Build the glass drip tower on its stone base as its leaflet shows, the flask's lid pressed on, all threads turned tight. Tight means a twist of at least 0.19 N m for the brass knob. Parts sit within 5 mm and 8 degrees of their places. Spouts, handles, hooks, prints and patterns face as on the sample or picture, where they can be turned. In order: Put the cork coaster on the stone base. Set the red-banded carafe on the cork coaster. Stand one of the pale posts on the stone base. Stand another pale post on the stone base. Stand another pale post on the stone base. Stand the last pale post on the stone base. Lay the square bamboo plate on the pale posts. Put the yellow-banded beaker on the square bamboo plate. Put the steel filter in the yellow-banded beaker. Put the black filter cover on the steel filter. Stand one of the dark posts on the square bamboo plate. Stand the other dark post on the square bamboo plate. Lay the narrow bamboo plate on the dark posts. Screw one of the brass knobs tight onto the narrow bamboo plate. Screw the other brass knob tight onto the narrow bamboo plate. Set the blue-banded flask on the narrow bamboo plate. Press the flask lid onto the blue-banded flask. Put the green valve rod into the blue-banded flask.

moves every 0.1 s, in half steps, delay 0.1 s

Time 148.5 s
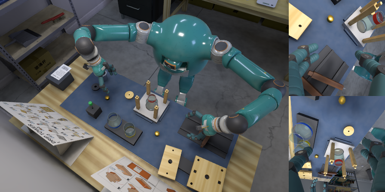C558 R447675382525597497513500599100t500441645i512558647m488558647e412653446 L546699326450582528479458588074t500546646i512455647m488455647e630664358

L529520408504462461500
L530520410500460462500
L530520410498460463500
L531522408496460463500
L529524408493460465500
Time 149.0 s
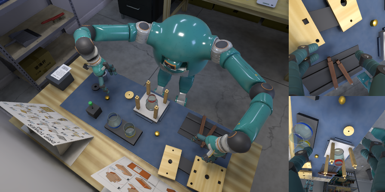C558 R447675382525597497513500599100t500441645i512558647m488558647e412653446 L556705300475596515435472571074t500546646i512455647m488455647e612661352

L526526418490462470500
L523530423489464472500
L521536434489466474500
L515544449489470478500
L508538466491478484500
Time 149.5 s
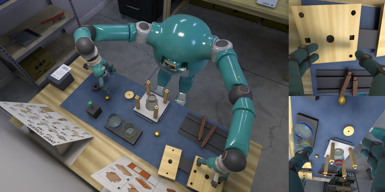C558 R447675382525597497513500599100t500441645i512558647m488558647e412653446 L562714281497600502411497545075t500546646i512455647m488455647e590663350

L503520482
hold
hold
hold
Lt500503500i500497500m500497500
Lt500518499i500482499m500482499
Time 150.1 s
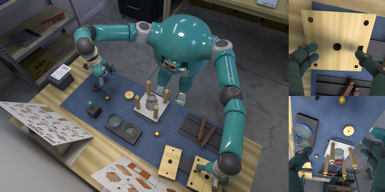C558 R447675382525597497513500599100t500441645i512558647m488558647e412653446 L563716279501600500409500541075t500547646i512455647m488454647e584664350

Lt500537493i500461493m500466495
Lt500546484i500454486m500452485
Lt500539481i500460483m500458482
Li500475486
Lt500512492
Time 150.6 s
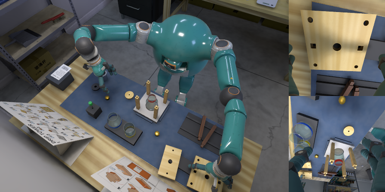C558 R447675382525597497513500599100t500441645i512558647m488558647e412654446 L563716279500600500409500541126t500592633i512402632m488401632e584664350

hold
Lt500507494
Lt500502497
L500502500498500501500t500496503i500505503m500505503
L501512497492500502500t500495504i500506504m500506504
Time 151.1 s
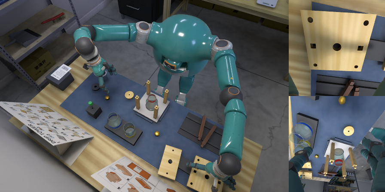C558 R447675382525597497513500599100t500441645i512558647m488558647e412654446 L563716279500600499409501542126t500601626i512398629m488399629e586664350

L501524497487500506500t500495504
L500530500486500509500t500494505i500504502m500506503
L498528501488500508500t500495505i500504502m500505503
L498528501493500504500t500496504i500504502m500505503
L500524500496500501500t500499500i500499499m500501500
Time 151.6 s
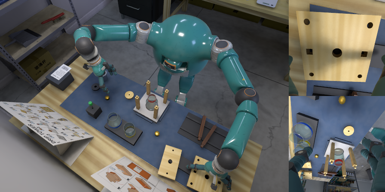C558 R447675382525597497513500599100t500441645i512558647m488558647e412654446 L563723279495599489409500541126t500593634i512406634m488408635e603666350

L500518500t500495503i500503502m500504503
Lt500499500m500501500
L500504500
Lt500497502i500503502m500505503
L500500500t500497503i500505504m500504503
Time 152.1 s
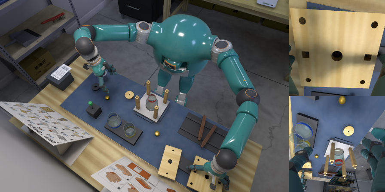C558 R447675382525597497513500599100t500441645i512558647m488558647e412654446 L563726279495599488409501542126t500591635i512409636m488410636e604668350

Li500507505m500503503
Lt500497503i500507505m500503503
Lt500495504i500507505m500504503
Lt500494504i500507504m500505503
Lt500493504i500507504m500506503
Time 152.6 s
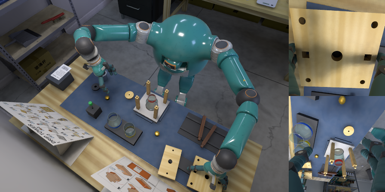C558 R447675382525597497513500599100t500441645i512558647m488558647e412653446 L563726279495599488409501542126t500586640i512417642m488416641e604668350

Lt500493504i500502501m500505503
Lt500498501
Lt500492503i500508503
Lt500479508i500519507m500513505
Lt500466510i500529508m500523507
L500500500t500464510i500530508m500526507
L494488506t500464510m500524507
L484474516e505478503
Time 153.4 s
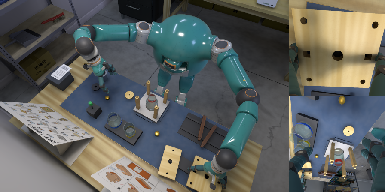C558 R447675382525597497513500599100t500441645i512558647m488558647e412654446 L563725279495599488409500541126t500582641i512422644m488422643e604667350

L469452535500502500500i500529508
L459438555
L453436568501504502500
L451440575
L450444578500504500500
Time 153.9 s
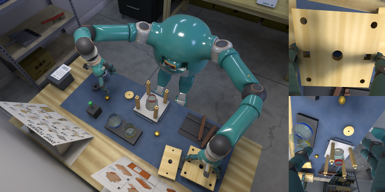C558 R447675382525597497513500599100t500441645i512558647m488558647e412654446 L553712292494599488410500543126t500582642i512421644m488421643e609658352

L450446579
L450446579
L450448579503504501500
L448448580
L448448580500504500500e479466507
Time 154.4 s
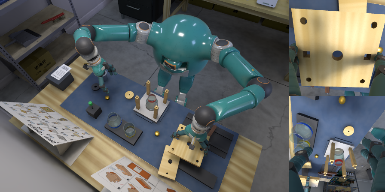C558 R447675382525597497513500599100t500441645i512558647m488558647e412654446 L539697314494599488411500546126t500582642i512421644m488421643e608650354

L451450581500504500500e473464507
L450452584e471468507
L449458582502504499500e465470507
L446462585
L444468588500504500500
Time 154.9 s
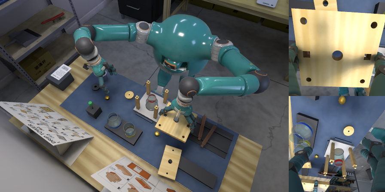C558 R447675382525597497513500599100t500441645i512558647m488558647e412653446 L525685336494599488413501549126t500582642i512421644m488421643e599641356

L444476588
L444486588501504502500t500465509i500531508m500523507
L443498588
L441508589500504500500
L444516586e438488516
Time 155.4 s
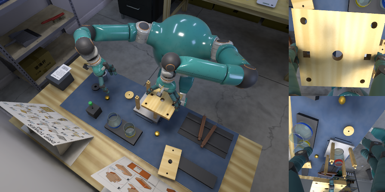C558 R447675382525597497513500599100t500441645i512558647m488558647e412653446 L509681361493599488414500551126t500582642i512421644m488421643e583637358

L456526571e452492514
L471530552503502501500
L486518528
hold
L500498500500500500500
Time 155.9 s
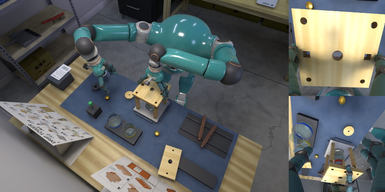C558 R447675382525597497513500599100t500441645i512558647m488558647e412653446 L500687375493599488415500553126t500582642i512421644m488421643e575636360

hold
hold
L502500493
L501502489498498501500
L502504493
hold
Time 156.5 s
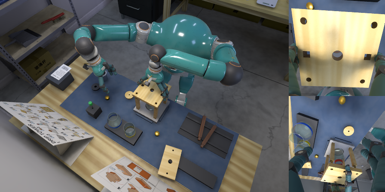C558 R447675382525597497513500599100t500441645i512558647m488558647e412653446 L500688374493599488415500552126t500582642i512421644m488421643e576637360

L500500500
hold
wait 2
L501502502
L501504502503498501500
L500508500
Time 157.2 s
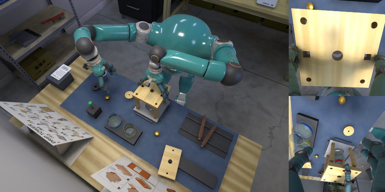C558 R447675382525597497513500599100t500441645i512558647m488558647e412653446 L500689374493599488414500551126t500582642i512421644m488421643e576637360

L500512500
hold
Lt500466509i500532509
L500504500
hold
L500502500
L500492500
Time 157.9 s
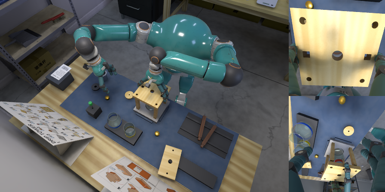C558 R447675382525597497513500599100t500441645i512558647m488558647e412653446 L500690374492599488414500551126t500582642i512421643m488421643e576638359

L500484500
L500484500
hold
hold
L500498500
